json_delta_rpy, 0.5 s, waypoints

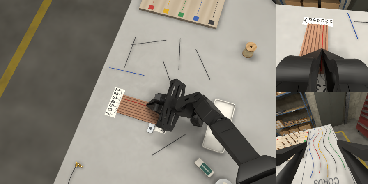R 197 -733 171, 91 -6 -41, -14 -98 -16, 66. L 464 77 16, 69 -6 -72, -8 -100 0, 1. Camera 370 389 941, 14 -35 -93, -97 -24 -6

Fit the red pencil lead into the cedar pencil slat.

{"left": {"position": {"x": 0.4, "y": -0.6, "z": -0.1}, "rotation": {"roll": -0.1, "pitch": -0.1, "yaw": -0.2}, "grip": 0.24}}
